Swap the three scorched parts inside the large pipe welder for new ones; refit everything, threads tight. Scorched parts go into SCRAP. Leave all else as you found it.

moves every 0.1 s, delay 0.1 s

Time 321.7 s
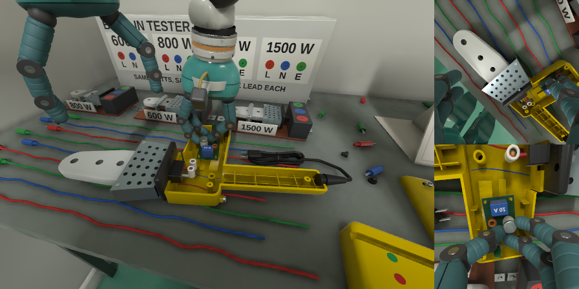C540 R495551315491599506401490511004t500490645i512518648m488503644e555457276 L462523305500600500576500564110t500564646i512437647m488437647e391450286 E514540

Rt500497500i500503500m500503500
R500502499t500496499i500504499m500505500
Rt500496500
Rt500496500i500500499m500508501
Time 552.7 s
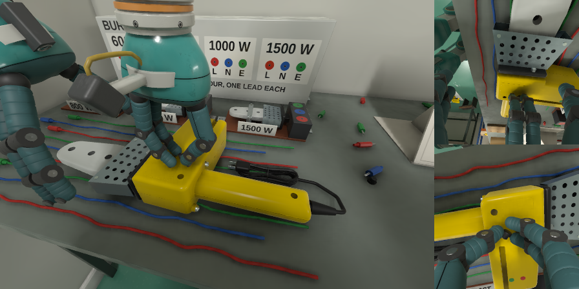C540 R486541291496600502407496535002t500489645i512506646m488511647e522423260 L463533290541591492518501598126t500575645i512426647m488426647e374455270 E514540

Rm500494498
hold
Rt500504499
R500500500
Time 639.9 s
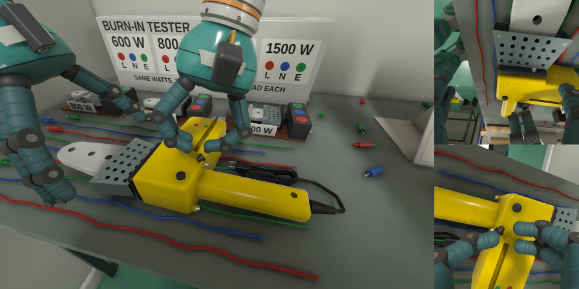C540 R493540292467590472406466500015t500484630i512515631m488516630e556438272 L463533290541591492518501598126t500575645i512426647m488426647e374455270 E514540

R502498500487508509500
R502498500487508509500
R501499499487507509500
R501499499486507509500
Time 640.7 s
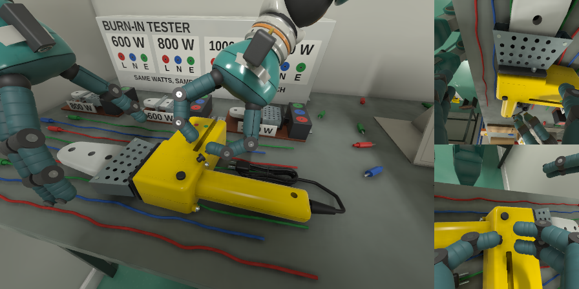C540 R493538291441564451420452535015t500484630i512515631m488516630e570459274 L463533290541591492518501598126t500575645i512426647m488426647e374455270 E514540

R501502499486505507500
R501504500488503506500
R501505500491503504500
R500505500494502503500
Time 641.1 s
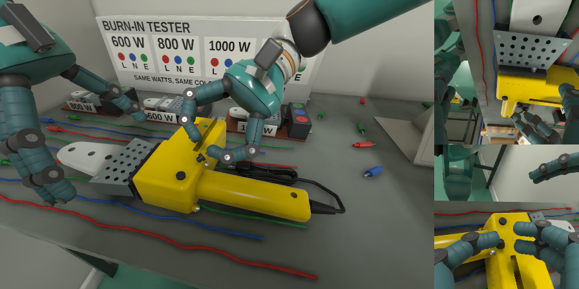C540 R494539291432548445427453549015t500484630i512515631m488516630e571469273 L463533290541591492518501598126t500575645i512426647m488426647e374455270 E514540

R499504500495501502500
hold
R500501500
hold
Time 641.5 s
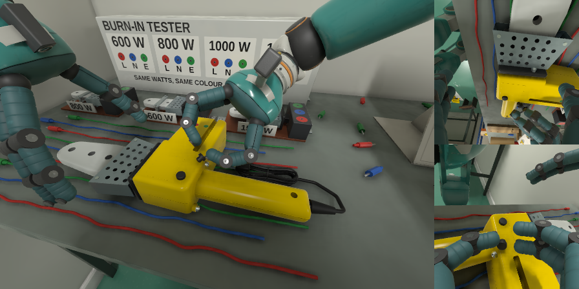C540 R493539291431545443428454551015t500484630i512515631m488516630e570472273 L463533290541591492518501598126t500575645i512426647m488426647e374455270 E514540

hold
R500503500
R500505500
R500506500
R500505501
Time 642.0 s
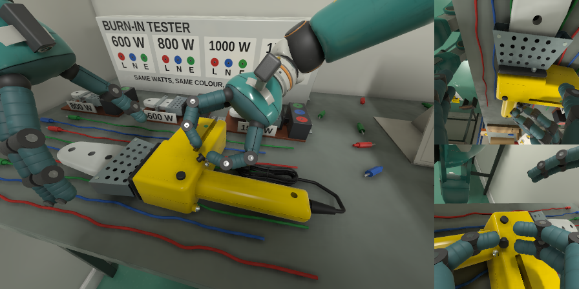C540 R493542291431545443428454551015t500484630i512515631m488516630e570474273 L463533290541591492518501598126t500575645i512426647m488426647e374455270 E514540

R500504500
R500503500
R500503500
R500503500
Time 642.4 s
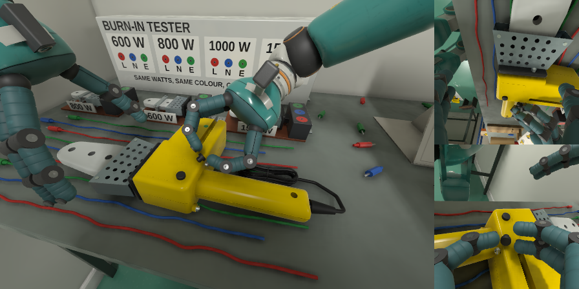C540 R493543291431545443428454551015t500484630i512515631m488516630e569475273 L463533290541591492518501598126t500575645i512426647m488426647e374455270 E514540

hold
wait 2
R500499500
hold
R500499500
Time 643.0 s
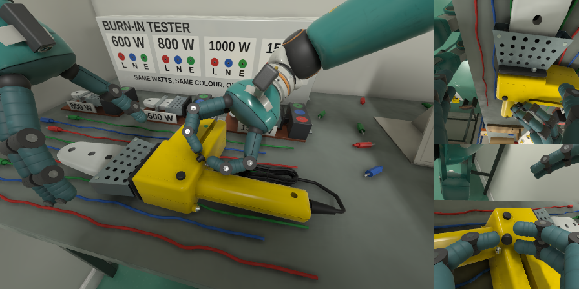C540 R493543291431545443428454551015t500484630i512515631m488516630e569475273 L463533290541591492518501598126t500575645i512426647m488426647e374455270 E514540

hold
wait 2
Rt500505500i500495500m500495500
hold
Rt500505500i500495500
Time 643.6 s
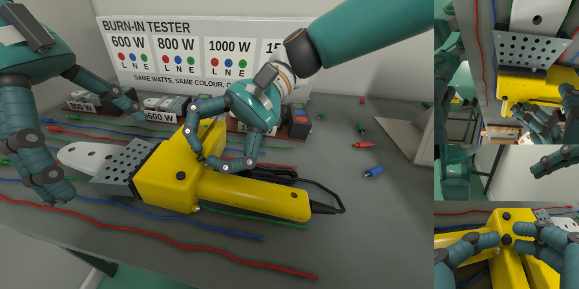C540 R493543291431545443428454551009t500487630i512512631m488513630e569475273 L463533290541591492518501598126t500575645i512426647m488426647e374455270 E514540

Rt500504500i500495500m500495500
Rt500499500i500495500m500499500
Ri500495500
Rt500501498i500500499m500498498
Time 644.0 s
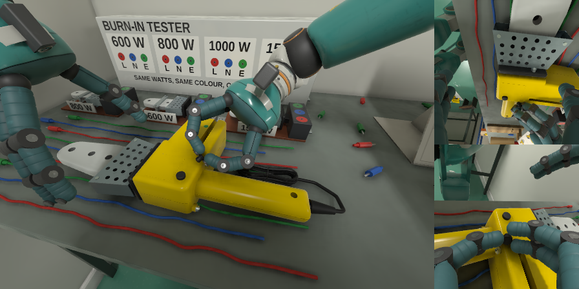C540 R494543291431545443428454551005t500487630i512507631m488512631e569475273 L463533290541591492518501598126t500575645i512426647m488426647e374455270 E514540

Rt500504497i500499498m500496498
Rt500506497i500498498m500495498
Rt500506497
hold
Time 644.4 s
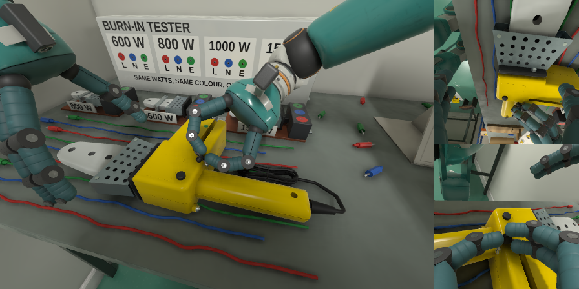C540 R493543291431545443428454551003t500489629i512505629m488512632e569475273 L463533290541591492518501598126t500575645i512426647m488426647e374455270 E514540

Rt500503498i500501500m500495497
Rt500502499i500502501
hold
hold
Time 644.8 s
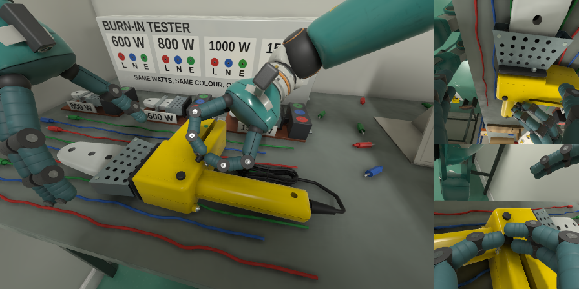C540 R493543291431545443428454551004t500489630i512506630m488512631e569475273 L463533290541591492518501598126t500575645i512426647m488426647e374455270 E514540

R500499500t500502499
R500497500
R500496500
R499497500
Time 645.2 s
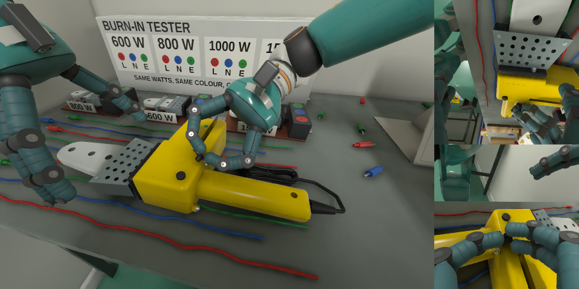C540 R493542291431545443428454551004t500488630i512506630m488512631e569474273 L463533290541591492518501598126t500575645i512426647m488426647e374455270 E514540

R497497501
R494496501
R493495501
R494496502
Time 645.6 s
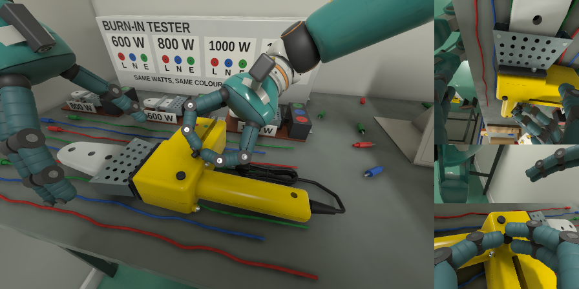C540 R491540292431545443428454551004t500488630i512506630m488512631e568473273 L463533290541591492518501598126t500575645i512426647m488426647e374455270 E514540

hold
hold
R500500500
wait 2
R500500499504499500500
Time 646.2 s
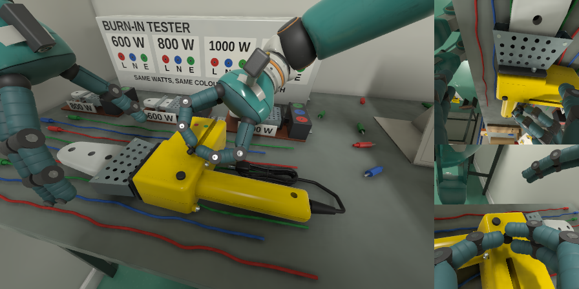C540 R490540292431546444428453551004t500488630i512506630m488512631e568473274 L463533290541591492518501598126t500575645i512426647m488426647e374455270 E514540

R500499499508497500500
R500498500512495499500
R500499500515494498500
R499499499516493497500
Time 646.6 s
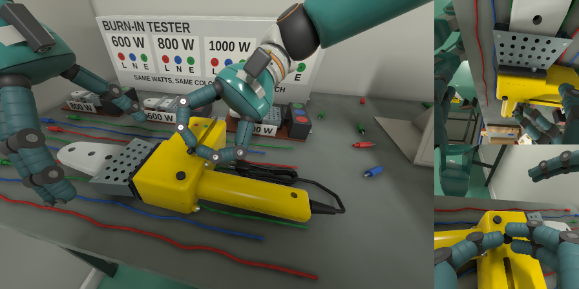C540 R491540292435555448424447537004t500488630i512506630m488512631e569467274 L463533290541591492518501598126t500575645i512426647m488426647e374455270 E514540

R499499499517492497500
R500498499517491497500
R500499499516490497500
R499499499515490497500
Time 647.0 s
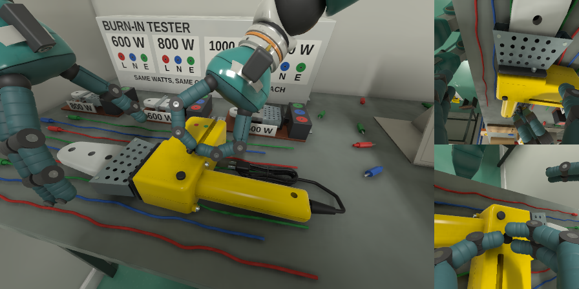C540 R491540291446572457418444509004t500488630i512506630m488512631e569458274 L463533290541591492518501598126t500575645i512426647m488426647e374455270 E514540

R499499499515490496500
R500499499515490496500
R500499499514489495500
R500499499514488495500
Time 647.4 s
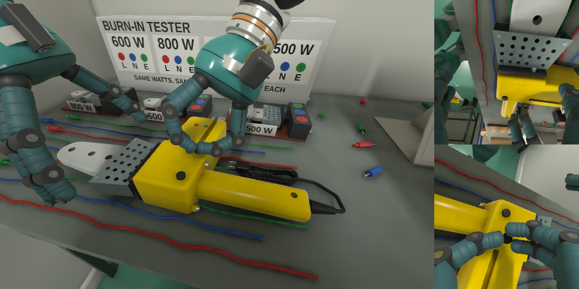C540 R491539291457584466415450483004t500488630i512506630m488512631e566449274 L463533290541591492518501598126t500575645i512426647m488426647e374455270 E514540

R499499499514488495500
R499499499513488494500
R499499499512488494500
R499499499512488494500
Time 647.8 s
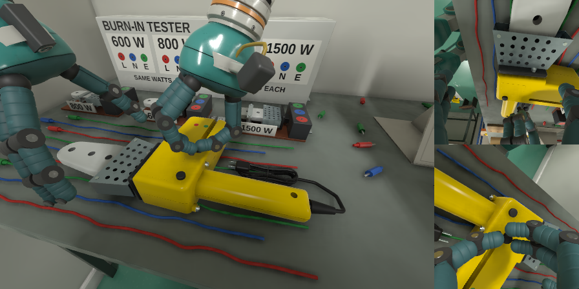C540 R491539291470592477417463459004t500488630i512506630m488512631e559441273 L463533290541591492518501598126t500575645i512426647m488426647e374455270 E514540

R499499499512487493500
R499499499511487493500
R499499499510487493500
R500499500510486492500
